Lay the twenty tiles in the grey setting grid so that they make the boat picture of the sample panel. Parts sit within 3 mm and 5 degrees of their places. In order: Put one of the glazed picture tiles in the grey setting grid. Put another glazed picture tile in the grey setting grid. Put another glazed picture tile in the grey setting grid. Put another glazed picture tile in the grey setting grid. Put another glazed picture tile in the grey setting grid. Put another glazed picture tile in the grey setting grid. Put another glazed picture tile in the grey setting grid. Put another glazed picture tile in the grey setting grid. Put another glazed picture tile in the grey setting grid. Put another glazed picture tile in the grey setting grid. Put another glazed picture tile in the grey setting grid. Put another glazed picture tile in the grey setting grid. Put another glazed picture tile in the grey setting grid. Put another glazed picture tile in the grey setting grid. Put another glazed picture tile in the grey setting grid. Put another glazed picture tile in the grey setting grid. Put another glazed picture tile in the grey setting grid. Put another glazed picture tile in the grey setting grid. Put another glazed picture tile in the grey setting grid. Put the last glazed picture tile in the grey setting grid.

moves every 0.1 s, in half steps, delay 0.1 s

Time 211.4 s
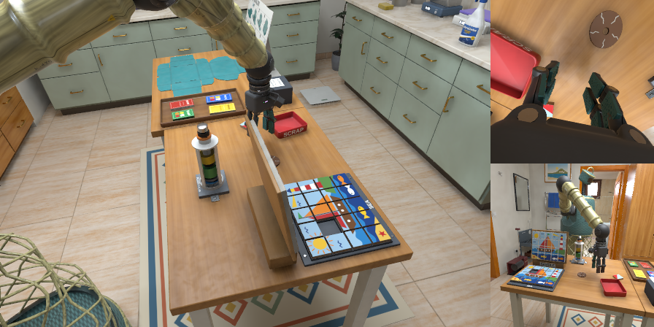C539 R503648481500600500423500436055e462518394

R458506608500490500500
R463510593502492499500
R472514573502494499500
R483514547502496499500
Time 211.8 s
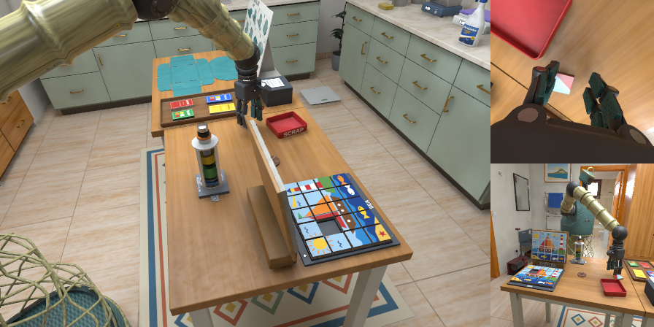C539 R495651502500600499427500431055e456526409

R492514524
R497508509
hold
hold
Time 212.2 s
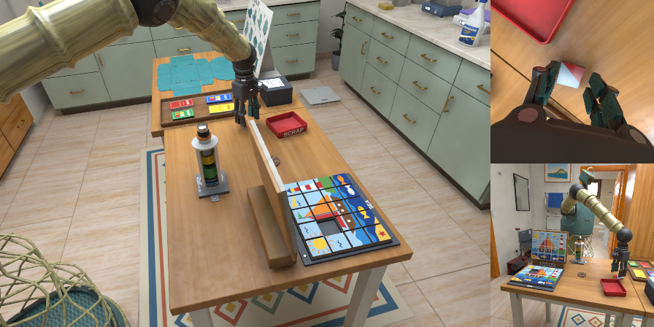C539 R494653505500600500428500431055e455529412

hold
R500500500
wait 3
R503500501
R505504504
R505508504
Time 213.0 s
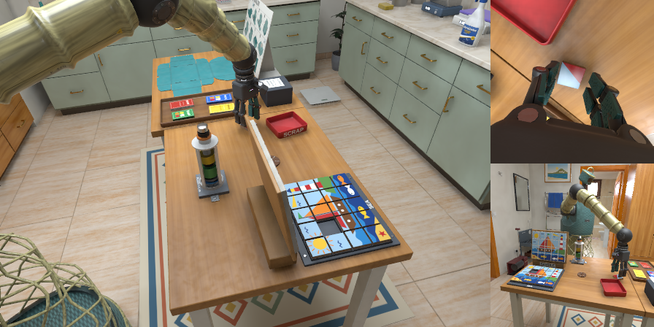C539 R495653505500600500428500431055e455530412

R504512502e506518498
R501514502e506518498
R500518500e504516502
R500514500e502510503
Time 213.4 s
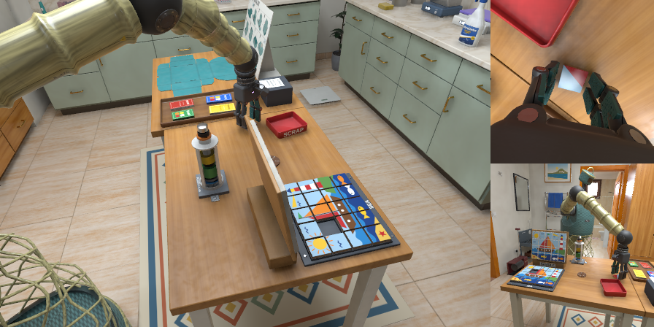C539 R495656506500600500428500431055e456533412

R498508501e501506502
Re499502503
hold
hold
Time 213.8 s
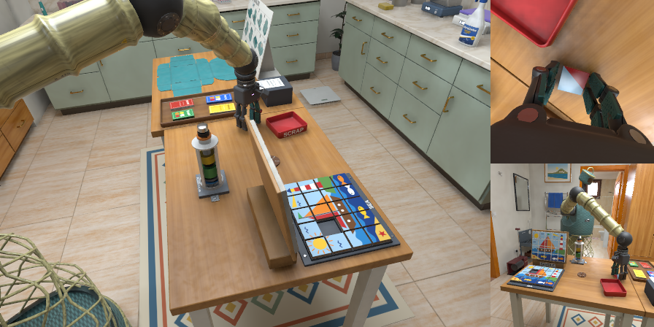C539 R495658506500600500428500431055e456534413

R500500500500500500475
hold
hold
hold
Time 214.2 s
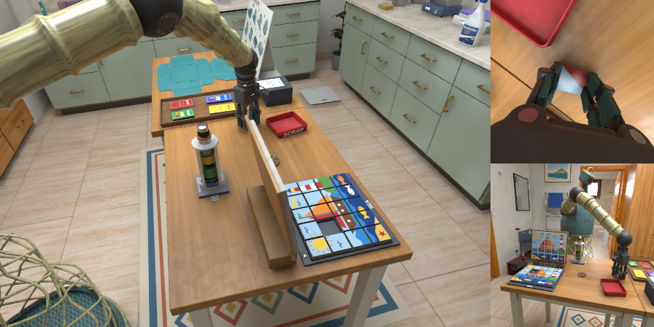C539 R495658506500600500428500431045e456534413

hold
hold
R500484500
R501468497
R504452488500506500500
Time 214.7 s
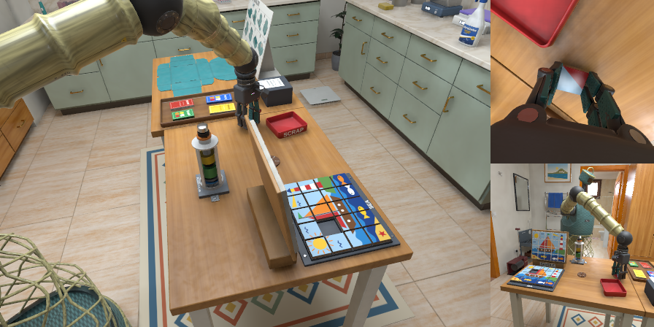C539 R496654506500600500428500431045e455531412

R510448472500514500500
R523454444501530502500
R534470416499548503500
R547480396498570501500
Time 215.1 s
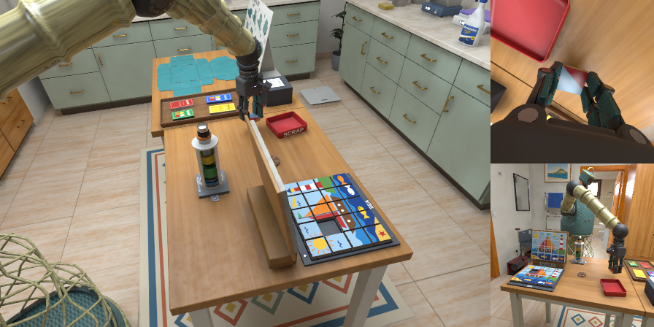C539 R500645494500600501414500449045e458520403

R553484387498586501500
R553486387500596500500
R554486388500602500500e504454455
R551486395498602501500e499460462
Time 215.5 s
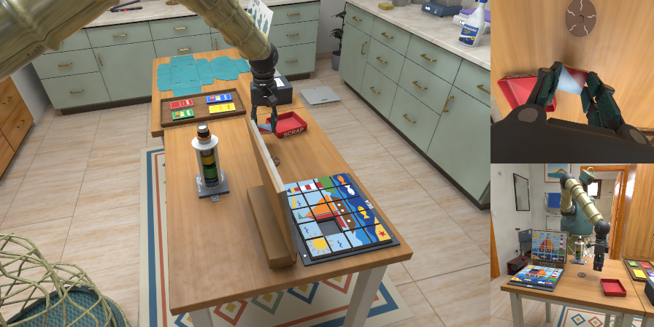C539 R513642467500600501404500526045e459509392

R550488401498602501500e496464472
R546488406497602499500e491466479
R546486406497604499500
R545486404498604501500
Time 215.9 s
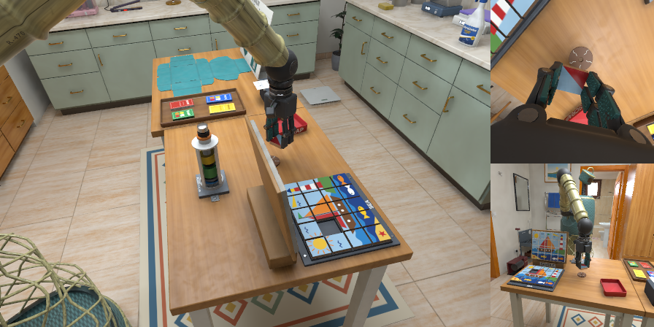C539 R524640446500600500449500586045e458501386

R545488404498602501500
R544490402499602498500
R539496403499602498500
R539502398498602501500
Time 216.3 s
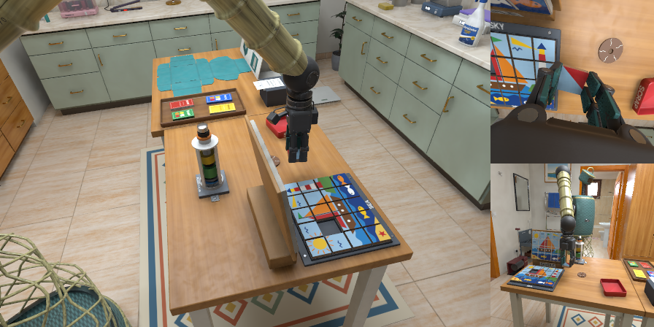C539 R532638427500600501516499599045e456497383

R541510394498602501500
R540518386500600500500
R536520383499594498500
R531520382497584499500e516512477
